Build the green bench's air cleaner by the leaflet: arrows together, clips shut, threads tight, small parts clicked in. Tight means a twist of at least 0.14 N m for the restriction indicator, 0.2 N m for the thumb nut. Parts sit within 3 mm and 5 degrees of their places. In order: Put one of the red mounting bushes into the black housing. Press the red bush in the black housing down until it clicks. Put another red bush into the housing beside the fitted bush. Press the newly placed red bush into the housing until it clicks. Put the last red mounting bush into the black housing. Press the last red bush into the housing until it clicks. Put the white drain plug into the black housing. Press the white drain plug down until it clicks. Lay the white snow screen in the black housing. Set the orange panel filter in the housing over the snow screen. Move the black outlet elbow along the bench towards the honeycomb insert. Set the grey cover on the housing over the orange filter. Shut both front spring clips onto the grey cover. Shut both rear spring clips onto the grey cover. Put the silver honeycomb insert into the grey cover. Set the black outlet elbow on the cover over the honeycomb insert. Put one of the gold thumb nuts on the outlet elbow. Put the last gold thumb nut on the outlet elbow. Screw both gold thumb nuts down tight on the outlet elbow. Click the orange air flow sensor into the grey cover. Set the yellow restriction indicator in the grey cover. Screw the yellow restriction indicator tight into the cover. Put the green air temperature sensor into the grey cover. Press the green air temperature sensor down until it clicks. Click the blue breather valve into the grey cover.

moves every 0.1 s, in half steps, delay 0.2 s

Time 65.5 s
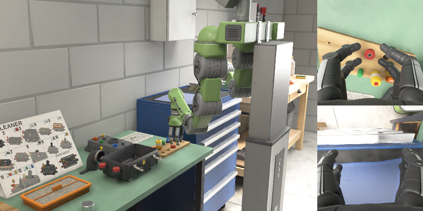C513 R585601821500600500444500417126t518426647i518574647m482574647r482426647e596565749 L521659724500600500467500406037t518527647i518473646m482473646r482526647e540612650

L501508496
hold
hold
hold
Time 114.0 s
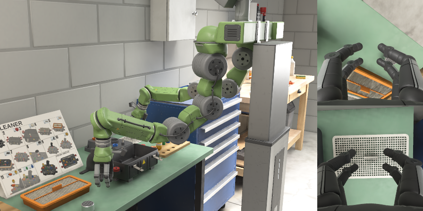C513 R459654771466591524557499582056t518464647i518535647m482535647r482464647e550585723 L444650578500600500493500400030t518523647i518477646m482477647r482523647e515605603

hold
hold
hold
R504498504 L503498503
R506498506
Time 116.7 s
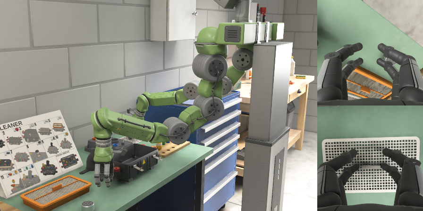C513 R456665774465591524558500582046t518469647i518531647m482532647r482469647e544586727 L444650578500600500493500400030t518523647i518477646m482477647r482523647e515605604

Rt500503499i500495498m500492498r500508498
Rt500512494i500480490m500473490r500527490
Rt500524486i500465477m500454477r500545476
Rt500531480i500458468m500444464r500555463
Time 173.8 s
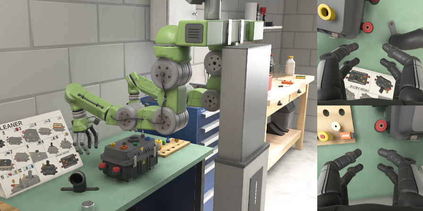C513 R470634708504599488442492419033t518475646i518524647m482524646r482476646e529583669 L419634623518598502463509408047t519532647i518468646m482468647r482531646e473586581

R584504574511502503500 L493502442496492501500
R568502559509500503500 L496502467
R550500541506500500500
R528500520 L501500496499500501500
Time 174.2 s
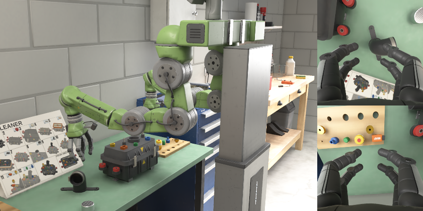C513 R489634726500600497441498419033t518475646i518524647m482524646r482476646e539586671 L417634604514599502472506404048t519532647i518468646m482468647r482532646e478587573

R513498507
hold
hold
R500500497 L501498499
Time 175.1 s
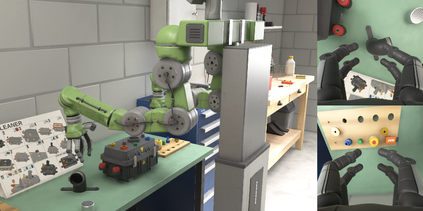C513 R496635732500600500441500419033t518475646i518524647m482524646r482476646e542586672 L417634603514599501472505404048t519532647i518468646m482468647r482532646e478587573

hold
R501494499 L501494499
R501484499e499486501 L501482499e499484501
R501468499e499470501 L501468499e499470501
R501452499e499458501 L501452499e499456501
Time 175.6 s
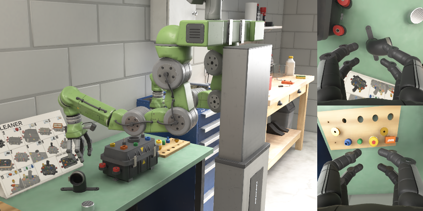C513 R496634732500600499441500419033t518475646i518524647m482524646r482476646e542586672 L417634603514599501472505404048t519532647i518468646m482468647r482532646e478587573

R501444499e499452501 L503446497e499450501
R501446499e499450501 L503448497e499450501
R501452499e499452501 L503452500e499454501
R501454499e499454501 L503454500e497454503
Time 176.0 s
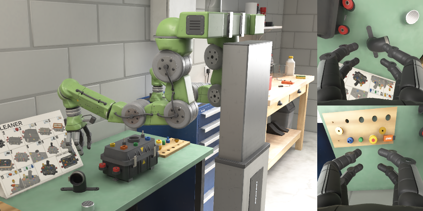C513 R496625732500600500441500419033t518475646i518524647m482524646r482476646e542578672 L417625603514599501472505404048t519532647i518468646m482468647r482532646e478578573

R501454499e500456500 L501454499e499456501
R501454499e500456500 L501456499e497456500
R501454499e500456500 L501454499e496456501
R501460499e500458500 L501460499e499460501
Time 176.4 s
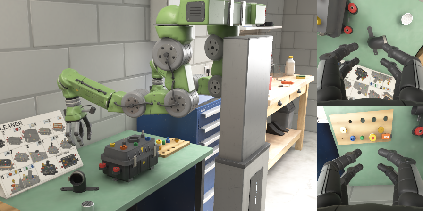C513 R496616732500600500441500419033t518475646i518524647m482524646r482476646e542568672 L417615603514599501472505404048t519532647i518468646m482468647r482532646e478569573

R501474499e500468500 L501474499e499470501
hold
L501496499
L501498499
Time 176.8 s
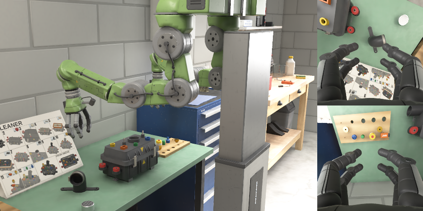C513 R496608732500600500441500419033t518475646i518524647m482524646r482476646e542560672 L417607603514599501472505404048t519532647i518468646m482468647r482532646e478561573

hold
hold
L507514482
L514534463e523514483
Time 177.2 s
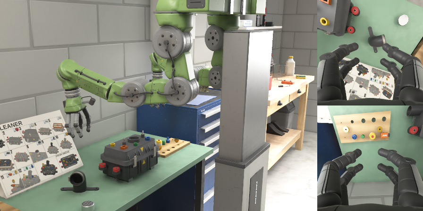C513 R495608732500600500441500419033t518475646i518524647m482524646r482476646e542560672 L417607603514599501472505404048t519532647i518468646m482468647r482532646e478560573

L521560442499500501500
L525574426499502504500
L529588414497504506500
L531592409497504506500
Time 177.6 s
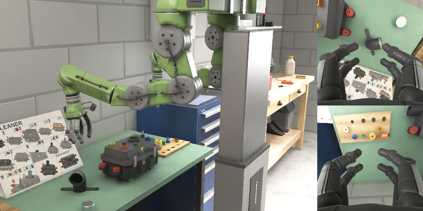C513 R496608732500600499441500419033t518475646i518524647m482524646r482476646e542559672 L419614596514599501472505404048t519532647i518468646m482468647r482532646e482563570

L531596409497504506500
L529594411497504506500
L528586418497504506500
L525576426497502506500
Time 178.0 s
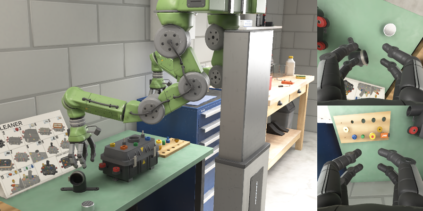C513 R496608732500600500441500419033t518475646i518524647m482524646r482476646e542559672 L425633578510599499470502405048t519532647i518468646m482468647r482532646e494574563

L519556443
L514538463
L507518482
hold
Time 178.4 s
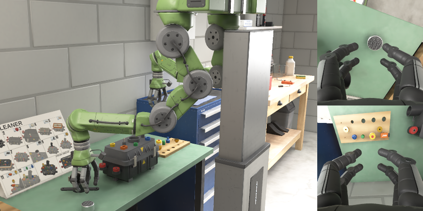C513 R496608732500600500441500419033t518475646i518524647m482524646r482476646e542559672 L430649563507600498468501405048t519532647i518468646m482468647r482532646e502580560

hold
hold
hold
L499508499501502501500
L497520497
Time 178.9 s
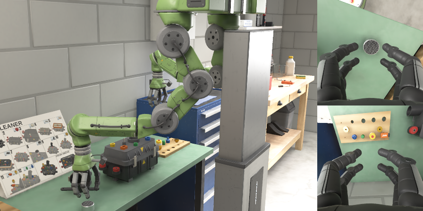C513 R496608732500600500441500419033t518475646i518524647m482524646r482476646e542559672 L430652561507600498468500405048t519532647i518468646m482468647r482532646e503581560

L496526496
L499528496
L500534497
L503542497
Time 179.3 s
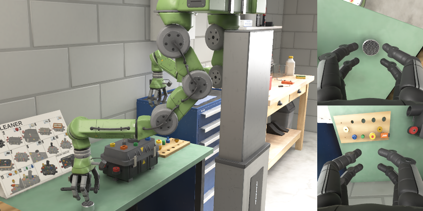C513 R496608732500600500441500419033t518475646i518524647m482524646r482476646e542559672 L430655560507600498467500406048t519532647i518468646m482468647r482532646e502582560

L503534497
L504520499
L501506499499500501500
hold
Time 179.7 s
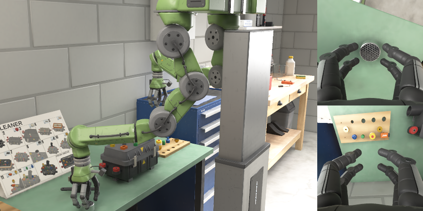C513 R496608732500600500441500419033t518475646i518524647m482524646r482476646e542559672 L430663560507600498467501406048t519532647i518468646m482468647r482532646e501584560

hold
hold
L501500499t500494500i500505500m500506500r500495500
Lt500489500i500511500m500512500r500489500
Lt500488500i500512500m500512500r500488500
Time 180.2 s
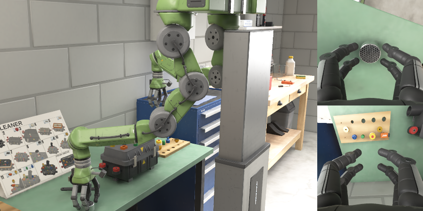C513 R496608732500600500441500419033t518475646i518524647m482524646r482476646e542559672 L430664560506600497467500406048t519532647i518468646m482468647r482532646e501584560

L503500500t500497499i500503499m500504499r500496499
Lt500490496i500514495m500515494r500487495
Lt500481492i500526489m500527488r500475489
Lt500479491i500528488m500529487r500473488
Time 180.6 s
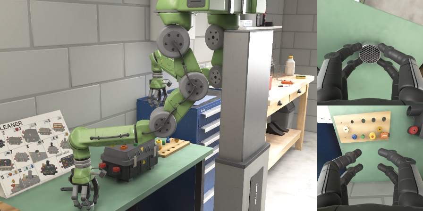C513 R496608732500600500441500419033t518475646i518524647m482524646r482476646e542559672 L430664560506600497467500406032t519524647i518476647m482476647r482523647e501584560

Lt499482493i500524491m500524490r500477491
hold
L501496499
L500480500
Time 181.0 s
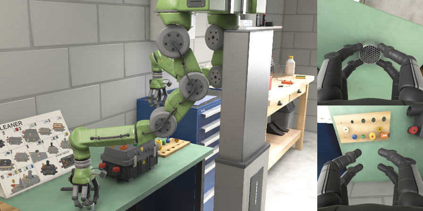C513 R496608732500600500441500419033t518475646i518524647m482524646r482476646e542559672 L430664560506600497467500406028t519522646i518478645m482479646r482521645e501584560

L496458504500502500500
L487434516500508500500
L482416530500512500500t500481492i500526489m500526489r500476490
L476400547500518500500
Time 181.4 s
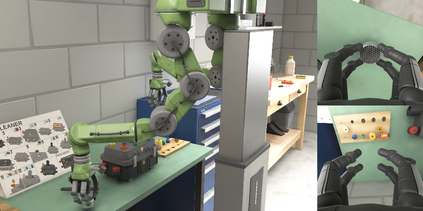C513 R496608732500600500441500419033t518475646i518524647m482524646r482476646e542559672 L429659561506600497466500406028t519522646i518478645m482479646r482521645e501583560

L479392561501524499500t499479491i500529487m500529487r500473488
L485392572501528499500t499476490i500533485m500533485r500469486
L492396582501530499500t499475489i500534483m500534483r500468484
L502406592500532500500
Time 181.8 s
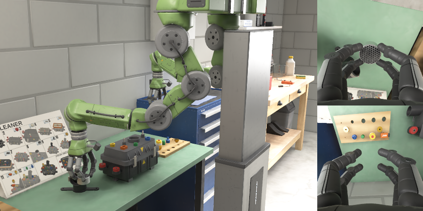C513 R496608732500600500441500419033t518475646i518524647m482524646r482476646e542559672 L424638571505600497453500412028t519522645i518478645m482479645r482521645e498578561

L510416600500532500500
L520428607501534499500
L528438612501536499500
Re499502501 L536452617501536499500e486464537
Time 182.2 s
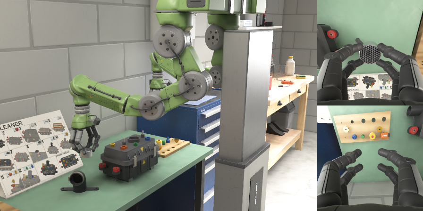C513 R496608732500600500441500419033t518475646i518524647m482524646r482476646e542559672 L425619591504600495434499425027t519522645i518478645m482479645r482521645e494570565

L546464619501536499500
L556474617501536499500
L561486614501534499500
L569498610501532499500
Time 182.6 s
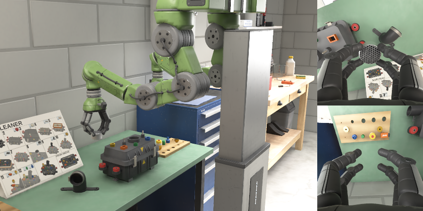C513 R496608732500600500441500419033t518475646i518524647m482524646r482476646e542559672 L433610616503600494417499444027t519522645i518478645m482479645r482520645e491563573

L576508606501532499500
L583520599503530500500
L587530589503526500500
L587538572501520499500
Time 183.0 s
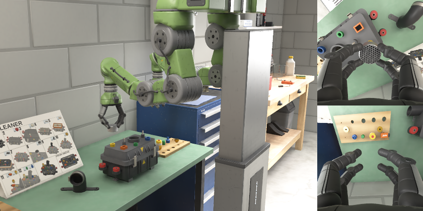C513 R496608732500600500441500419033t518475646i518524647m482524646r482476646e542560672 L447610639502600492406499465027t519522645i518478645m482479645r482520645e491562582

L580540553501516499500
L562534534503512500500
L543524517503506500500
L520512506
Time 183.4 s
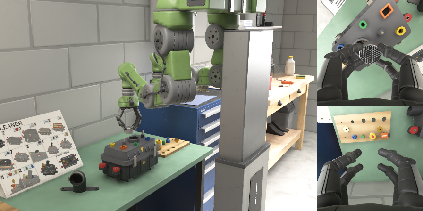C513 R496608732500600499441500419033t518475646i518524647m482524646r482476646e542560672 L464617654501600492402499479027t519522645i518478645m482479645r482520645e495566589

Lt499481492i501526489m501526489r501476490
L500500497t499483494i501524491m501523491r501479492
Li501524491m501523491r501479492
Li501524491m501524491r501478492
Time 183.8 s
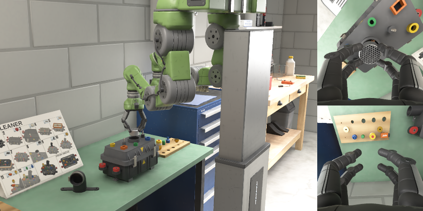C513 R496608732500600500441500419033t518475646i518524647m482524646r482476646e542560672 L468620655501600493402499481028t519522645i518478645m482479645r482521645e497569589

L500500497500502500500i501524490m501524490r501478491
L501504496499502507500i501524490m501523490r501478491
L504510496497500520500i501524490m501523490r501478491
L506514497497498523500i501524490m501523490r501478491
L503512497500500514500i501524490m501523490r501478491
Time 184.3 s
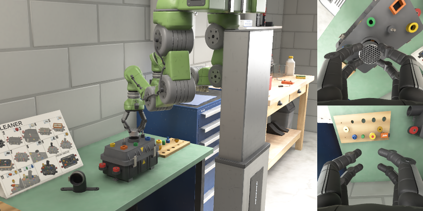C513 R496608732500600499441500419033t518475646i518524647m482524646r482476646e542560672 L468621655497600492402496482028t519522646i518478645m482479646r482521645e497569589

L500510497i501524491m501523491r501478492
L503512497500500500500i501524491m501523491r501478492
L500512497500500494500i501524491m501523491r501478492
L496510496503500486500i502524490m502523491r502478491
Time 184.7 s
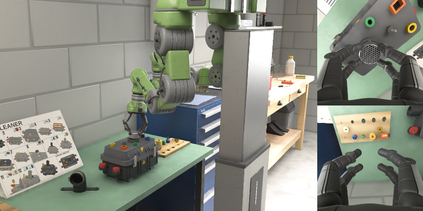C513 R496608732500600499441500419033t518475646i518524647m482524646r482476646e542560672 L468623655489599492403487481028t519522646i518478645m482479646r482521645e500571587

L493510496504500482500i502524490m502523491r502478491
L496510496504500484500i502524490m502523491r502478491
L497510497503500491500i502524490m502523491r502478491
L500506497i502524490m502523491r502478491
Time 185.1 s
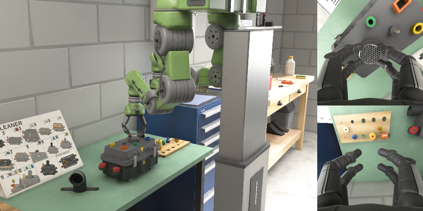C513 R496608732500600499441500419033t518475646i518524647m482524646r482476646e542560672 L468626655498600493402497481028t519522646i518478645m482479646r482521645e498572588

L500502497i502524490m502523491r502478491
L501502496i502524490m502523491r502478491
Lt498481492i502526489m502525490r502476490
Lt498478491i502529487m502528488r502473488
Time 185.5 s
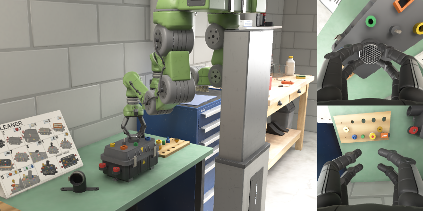C513 R496608732500600499441500419033t518475646i518524647m482524646r482476646e542560672 L468627655501600494402499481028t519522646i518478645m482479645r482521645e497572588

Lt499476489i502532485m502532485r502469486
Lt500487495i501517494m501517494r501484494
L500500497t501500500i500500501m500501500r500500501
Lt500501500i500499500m500499500r500501500
Lt500502500i500499500m500498500r500501500
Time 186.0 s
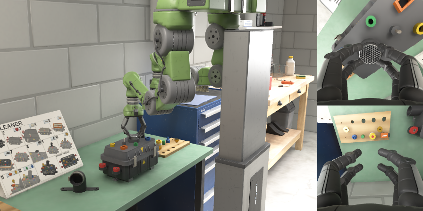C513 R496608732500600499441500419033t518475646i518524647m482524646r482476646e542560672 L468627655501600494402500481028t519522646i518478645m482479645r482521645e497572588

L503500497t499502500i500499500m500498500r500502500
Lt500502500i500498500m500497500r500502500
Lt499504500i500495500m500493500r500506500
Lt499504500i500494500m500493501r500507501
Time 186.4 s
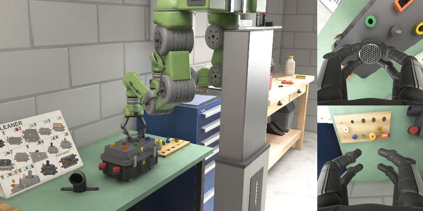C513 R496608732500600499441500419033t518475646i518524647m482524646r482476646e542560672 L468627655501600494402499481034t519525646i518475646m482477646r482523646e497572588

Li500496500r500508501
L499500496i500499500m500498501r500507501
Lr500502500
Lr500499500
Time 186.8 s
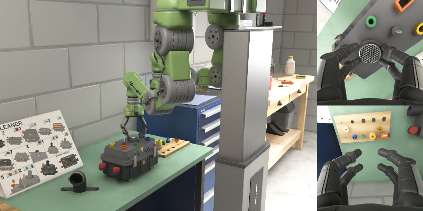C513 R496608732500600499441500419033t518475646i518524647m482524646r482476646e542560672 L468627655500600494402499481043t518530646i518470646m482470646r482530646e497572588

hold
L501498496r500498500
L500494494t500504500i500496500m500497500r500502500
L497478494t500509500i500491500m500491500r500508500
L490458487t500511500i500489500m500489500r500510500
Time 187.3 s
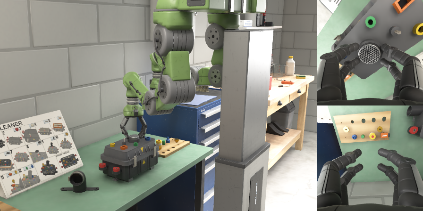C513 R496608732500600499441500419033t518475646i518524647m482524646r482476646e542560672 L468627655500600494402499481044t518530646i518470646m482469647r482531646e497573588

L466454461497502500500m500492500r500508500
L440464432496504499500
L419480411494506497500
L409494402493508499500
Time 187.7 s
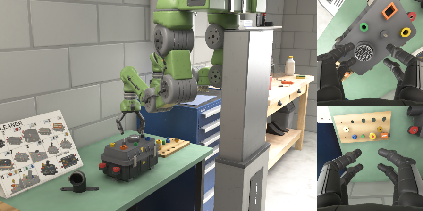C513 R496608732500600499441500419033t518475646i518524647m482524646r482476646e542560672 L463620650500600493402499482065t518541646i518460646m482460647r482540647e497570586

L406510399492510500500
L409520399492510500500
L409528402492510500500
L410536403490510501500
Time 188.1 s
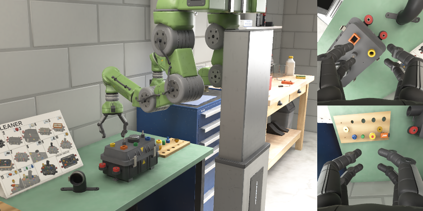C513 R496608732500600499441500419033t518475646i518524647m482524646r482476646e542560672 L444619630502599489401500488066t518542646i518459646m482459647r482541646e494567579

L413548406490510501500
L417556410492510500500
L426564418493508501500
L437564430494506503500
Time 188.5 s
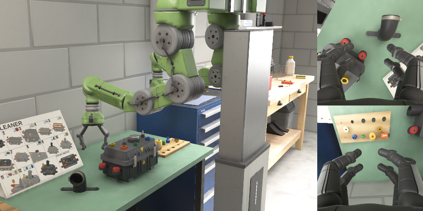C513 R496608732500600499441500419033t518475646i518524647m482524646r482476646e542560672 L426628610502598483400501495066t518542646i518459646m482459647r482541646e488569576

L456554451
L473538470
L489520486
L497506494499502501500
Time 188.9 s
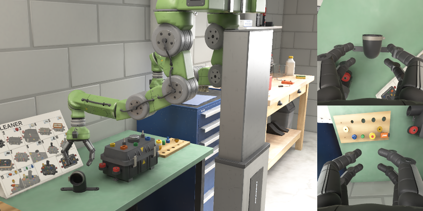C513 R495608732500600500441500419033t518475646i518524647m482524646r482476646e542560672 L414640598501598480400501498066t518542646i518459646m482459647r482541646e482572574

hold
hold
hold
hold
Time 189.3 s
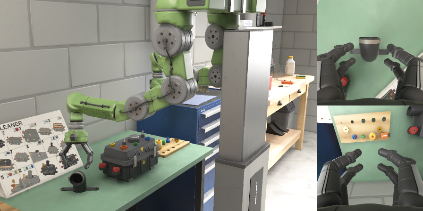C513 R496608732500600500441500419033t518475646i518524647m482524646r482476646e542560672 L413641597500598479400500499066t518542646i518459646m482459647r482541646e481573574

L503500500
hold
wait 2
L504518496500498500500
L504540493
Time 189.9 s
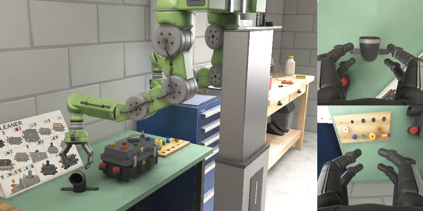C513 R496608732500600500441500419033t518475646i518524647m482524646r482476646e542560672 L413641597500598479400500499066t518542646i518459646m482459647r482541646e481573574

L503550489
L503546489
L501532490
L503518494501500501500
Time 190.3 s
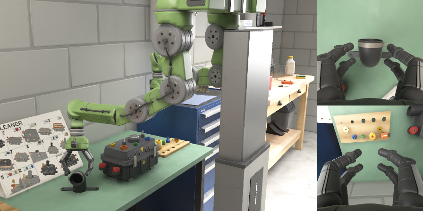C513 R496608732500600500441500419033t518475646i518524647m482524646r482476646e542560672 L413649595501598479400500498066t518542646i518459646m482459647r482541646e481576574

L503506497
L501502499
hold
hold
